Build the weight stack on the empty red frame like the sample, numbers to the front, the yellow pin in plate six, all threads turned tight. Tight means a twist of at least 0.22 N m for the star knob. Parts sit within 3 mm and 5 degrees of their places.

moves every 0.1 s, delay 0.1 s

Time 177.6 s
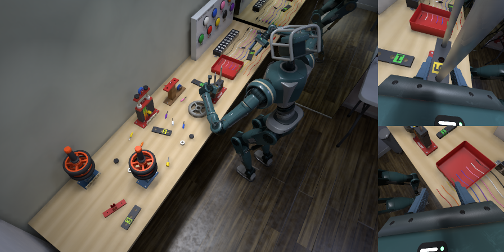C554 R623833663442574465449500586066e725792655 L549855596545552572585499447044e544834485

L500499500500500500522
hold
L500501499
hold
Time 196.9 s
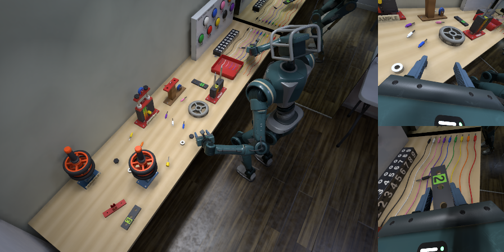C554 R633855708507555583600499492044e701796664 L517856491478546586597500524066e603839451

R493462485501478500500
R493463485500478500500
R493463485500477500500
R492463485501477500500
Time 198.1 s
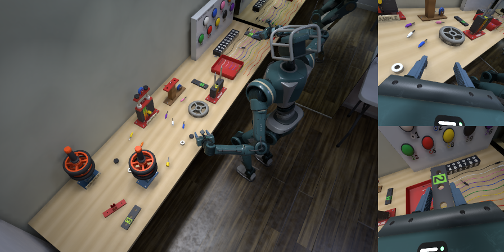C554 R625807686432555547557500582044e736786647 L517856491478546586597500524066e603839451

R499462483501480500500
R500468484501484500500
R501474486501487501500
R502481488500491501500
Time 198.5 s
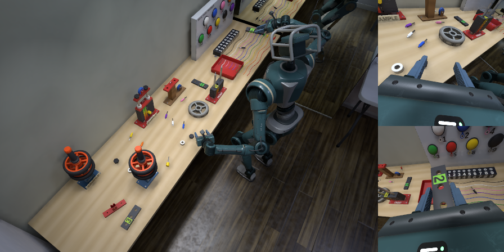C554 R624792679421555527532499595044e737785646 L517856491478546586597500524066e603839451

R502486492500494501500
R501493496
hold
R500499499500500500500
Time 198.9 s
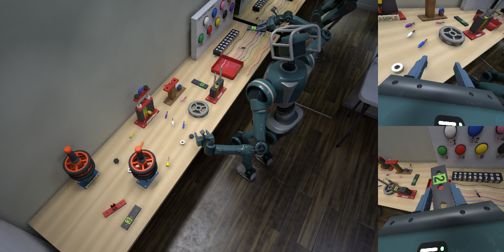C554 R625787676419555521525499597044e737785646 L517856491478546586597500524066e603839451

hold
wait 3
B501503501
B502505502
B502507503
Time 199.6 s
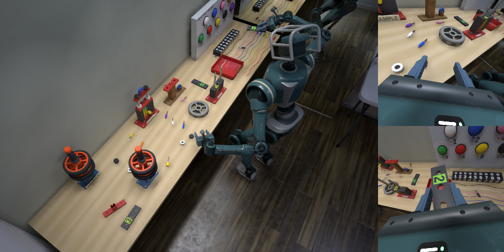C554 R624787676419555521524499597044e735785646 L516856491478546586597500525066e602839450

B502509504
B502512505
B503513505
B503515506
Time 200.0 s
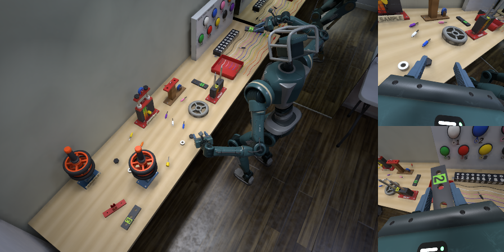C554 R618787673419555520523499597044e730785645 L513856486477546586597500526066e599839447

B503517507
B504519508
B505521509
B505523510
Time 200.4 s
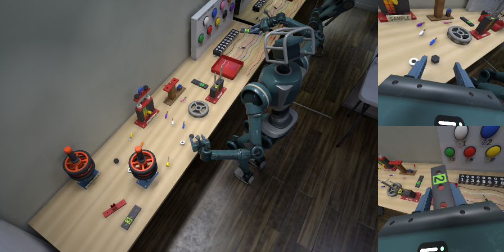C554 R610787669419555518521499598044e723785643 L508856480475546585596500528066e596839443

B505524510
R500498499 B505525511
B506527511
B506529512
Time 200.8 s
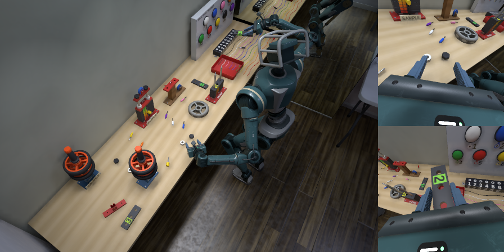C554 R595787661418555515518499598044e707785638 L500856469472546584595500531066e588839434

B506531513
B506531513
B507532513
B507534514
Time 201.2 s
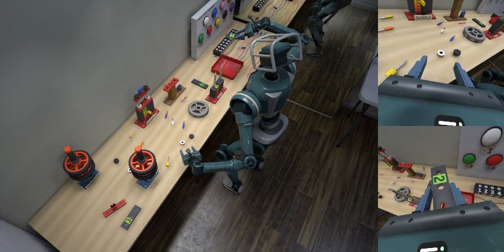C554 R578787651418555512514499599044e690785633 L491856455469546583594500535066e580839424

B507535515
B508536515
B508537515
R500499500500500501500 B508538516
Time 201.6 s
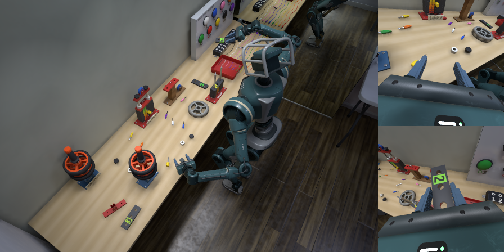C554 R560787639417555508509499600044e672785626 L481856440465546582592500539066e572839412

R500498499 B508538516
B508538516
L500500500 B508539516
B508540517
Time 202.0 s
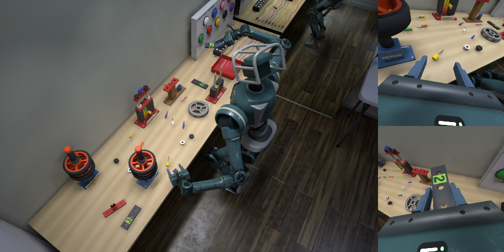C554 R542787627417555505505499600044e658785620 L473856424462546580590500543066e566839402

B508540517
B508540517
B508540517
B508540517
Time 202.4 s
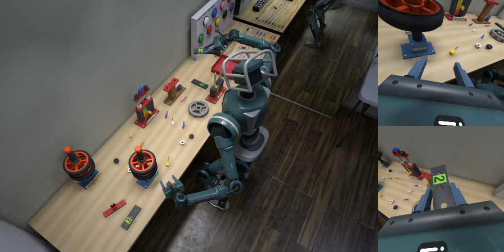C554 R520787610417555500499499600044e633785608 L463856403457546578588500548066e556839385

B508540516
B508539516
B508538516
B508539516
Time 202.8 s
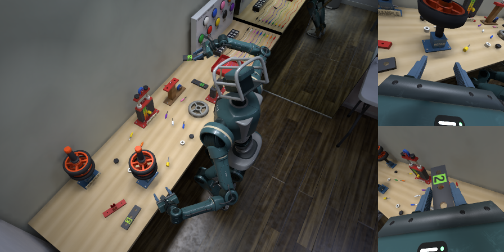C554 R504787595417555496495499600044e620785600 L456856386454546576585500552066e550839374

B508539516
B508537516
B507536515
B507535515
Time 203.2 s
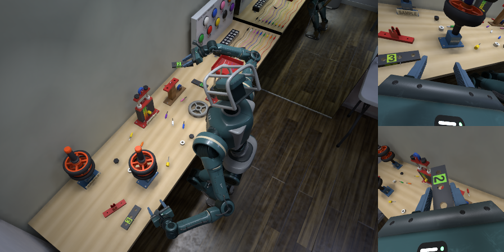C554 R484787577417555491489499599044e598785586 L448856365449546573582500557066e542839356

B507534514
B507533514
B507532513
B506531513
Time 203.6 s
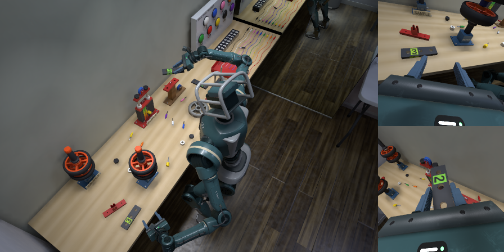C554 R470787561417555488485499599044e583785576 L443856348446546571580500560066e538839344

B506529512
B506528512
B506526511
B505525511
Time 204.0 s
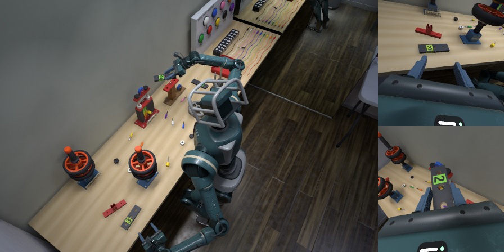C554 R458787547418555485481499598044e571785567 L439856334444546569577500563066e534839333

B505523510
B504521509
B504519508
B504518507
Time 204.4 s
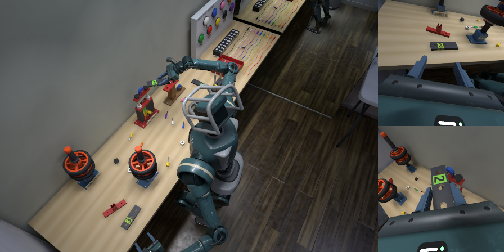C554 R449787536418555482478499598044e562785560 L436856322442546567575500566066e532839325

B504516506
B503514506
B502512505
B502509504
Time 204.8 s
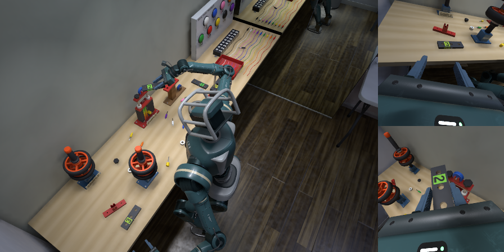C554 R443787529419555481476499597044e556785554 L435856315440546566574500567066e530839319

B502508503
B501506503
B501504502
hold
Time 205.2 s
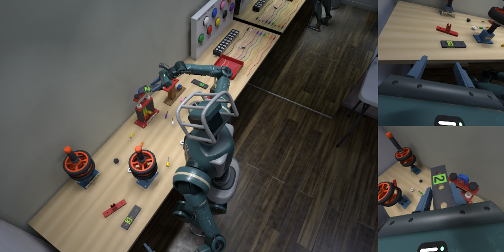C554 R441787525419555480475499597044e553785552 L434856311440546565573500568066e529839317

hold
hold
hold
hold
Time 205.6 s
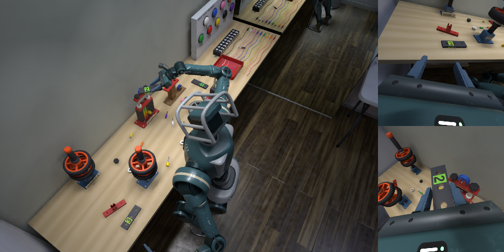C554 R441787525419555480475499597044e553785552 L434856311440546565573500568066e529839317

L497498507500504500500
L493495514499509499500
L489492521498514499500
L487490527497519499500
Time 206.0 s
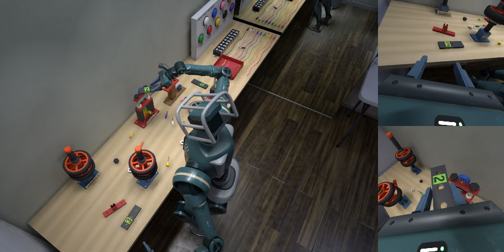C554 R441787525419555480475499597044e553785552 L431854316449547572581500558066e525837313

L486490531497523499500
L485491533497525498500
L485495533497526499500
L487499533498527500500
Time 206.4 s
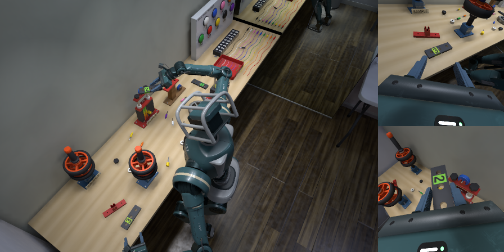C554 R441787525419555480475499597044e553785552 L424851331479552583597500524066e508832305

L488504533498528500500
L488508532499527500500
L489511532499526500500
L489512531499525500500
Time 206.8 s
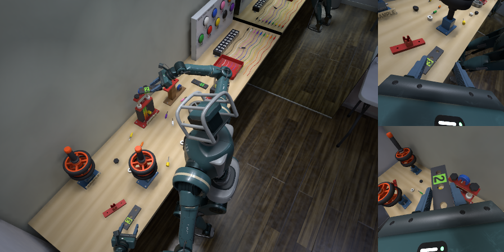C554 R441787525419555480475499597044e553785552 L419853344511553584599500487066e491827301

L490512528500522500500
L490510526500519500500
L492508521500514501500e470501515
L494505515500509501500e479496509
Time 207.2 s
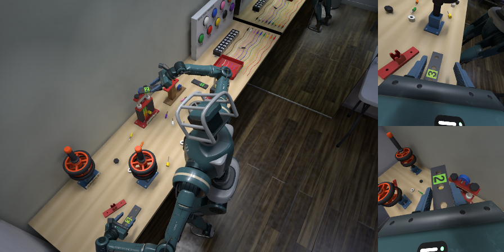C554 R441787525419555480475499597044e553785552 L415859356538554575589500455066e468825308

L497503507500504500500e489496504
L499501503500501500500
hold
hold
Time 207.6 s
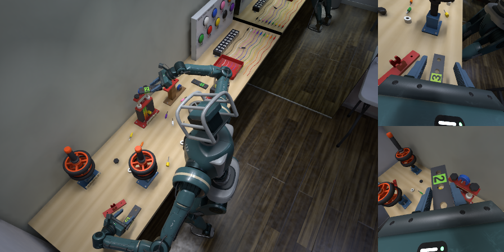C554 R441787525419555480475499597044e553785552 L414859358541554573587500451066e465824309

hold
hold
L500500499
hold
L501500499
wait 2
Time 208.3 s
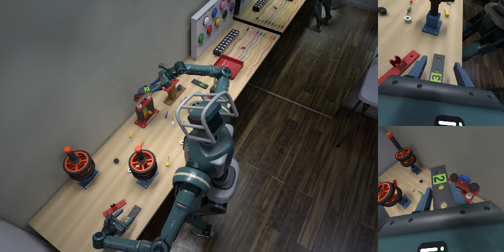C554 R441787525419555480475499597044e553785552 L414859358541554574587500451066e466824309

hold
L500508500
L500517500
L499525500
L499528500500500501500
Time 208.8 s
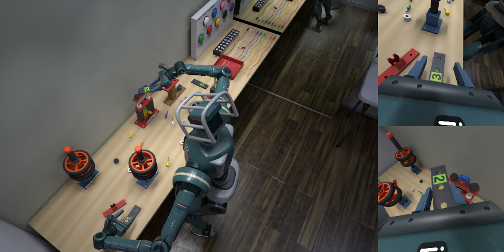C554 R441787525419555480475499597044e553785552 L414863358541554574587500451066e465826309

L500527500
L501523500
L500517499
L500511500
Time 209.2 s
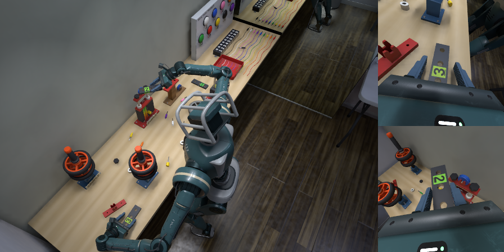C554 R441787525419555480475499597044e553785552 L414875358541554574587500451066e465831314

L500505500
hold
hold
L500501500500500500463
hold
